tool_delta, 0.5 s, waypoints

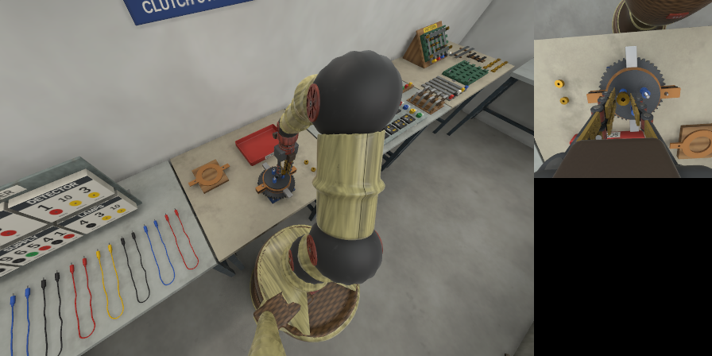R 80 729 497, 1 100 -1, -85 0 -53, 30. Camera 880, 0 85 53, 100 0 0

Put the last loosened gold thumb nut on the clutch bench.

R499501499500500461489
